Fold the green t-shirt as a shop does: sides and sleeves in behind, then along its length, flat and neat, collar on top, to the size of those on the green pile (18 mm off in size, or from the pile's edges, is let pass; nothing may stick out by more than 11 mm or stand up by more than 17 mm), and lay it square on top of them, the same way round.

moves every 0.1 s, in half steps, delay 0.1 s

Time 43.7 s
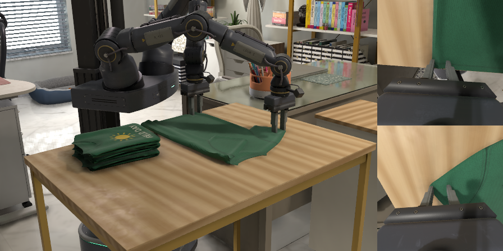C519 R575632617500600500421500439032e506541634 L503632674500600500421500439028e510503707

L500504502
R498506502
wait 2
R498506502500500500496 L500504502500500498497
hold
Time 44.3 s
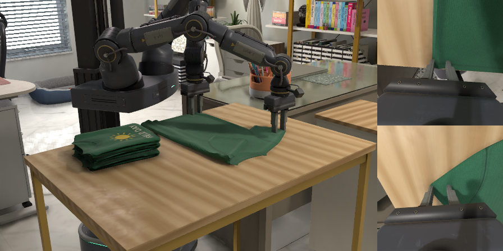C519 R575632617500600500421500439032e506541634 L503632674500600500421500439028e511503708

L498502502
R498506502500500500497
L500504502
hold
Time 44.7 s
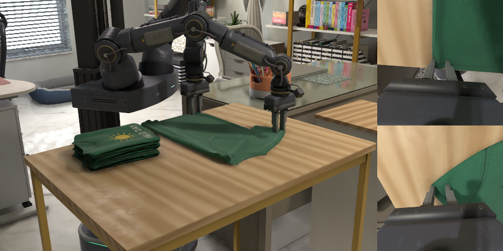C519 R576632617500600500421500439026e506541634 L503632674500600500421500439025e510503707

hold
hold
L500502502
hold
R496504502 L500504502
hold
R498506502500500500503
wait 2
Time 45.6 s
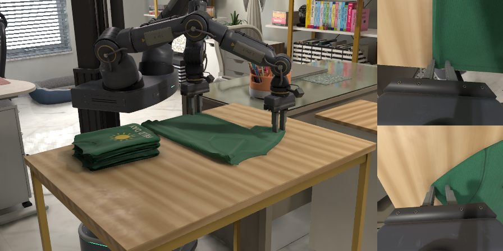C519 R575632617500600500421500439026e506541634 L503632674500600500421500439025e510503707

hold
R496506502500500500497
hold
hold
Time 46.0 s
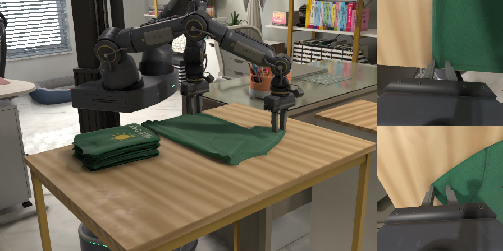C519 R575632617500600500421501439027e506541634 L503632674500600500421500439025e510503707

L500502502
hold
L500504502
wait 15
L500502502
hold
L500504502
hold
hold
hold
hold
hold
hold
hold
hold
hold
hold
R496506500500500500497 L500504502500500500496
L498504500
R494506500500500502494 L498504500500500500493
R494506498 L496502500
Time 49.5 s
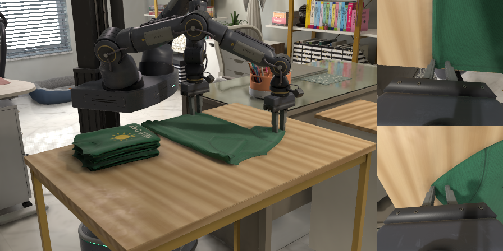C519 R575632617500600500421501439026e506541634 L503632674500600500421500439025e510503707

R492506498500500500490 L496504498500500500490
R492506498 L496504498
R492506498500500500496 L496502498502500498496
R492506498 L496504498
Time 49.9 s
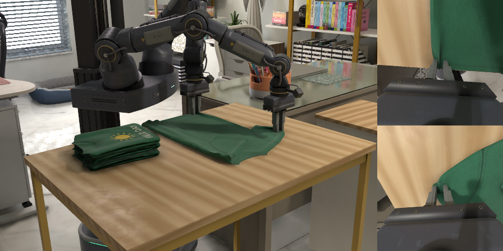C519 R575632616501600501421501439016e506540634 L503632674500600500421500439015e510503707

R492506498500500502497 L496504498500500500497
R492506498
R492506498498500502497 L496504500500498500497
L494504498
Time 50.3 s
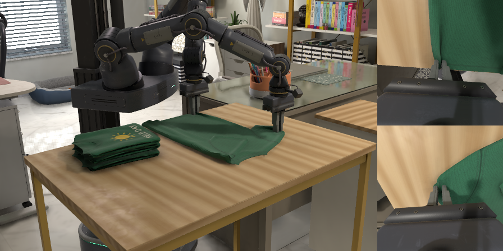C519 R574632616500600501421501439010e506540633 L502632673500600500420500439008e510503707

R492506498500500500495 L494504498500500500500
R490506496
L494504498
R492506498 L494504498
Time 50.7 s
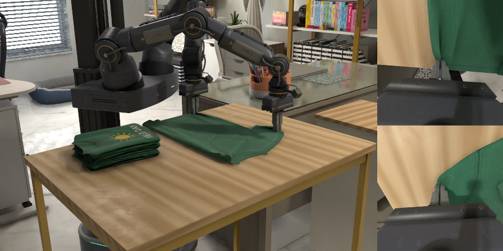C519 R573632615500600500421501439002e505539633 L502632673500600500421500439004e509503706

R492506498 L494504498
hold
hold
hold
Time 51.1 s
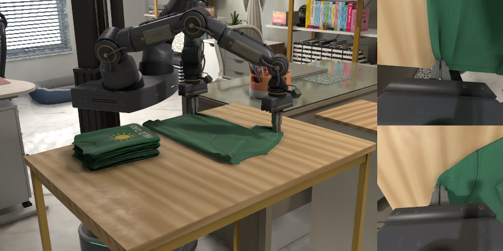C519 R573632615501600501421501439002e505538633 L501632672500600500421500439004e509503706

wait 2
R494502498 L496502500
R492498498
R492490498 L496498500
R492484498 L496496500
R492476498 L496492498
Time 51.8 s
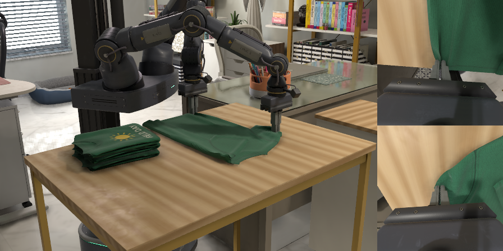C519 R572631614500600500421500439002e505537632 L501632672500600500421500439004e509503706

R490474496 L496490498
R488468494 L496488498
R486468492 L494488500
R486464490 L494486498
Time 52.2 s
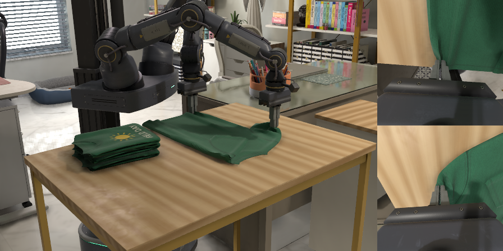C519 R570626613500600500421500439002e503533632 L500630671500600500421500439004e508502707

R484466490 L494486498500498500500
R480464488502500498500 L492488496502498498500
R478464486502500496500 L492488496502500496500
R476464484504500496500 L492488496504500494500
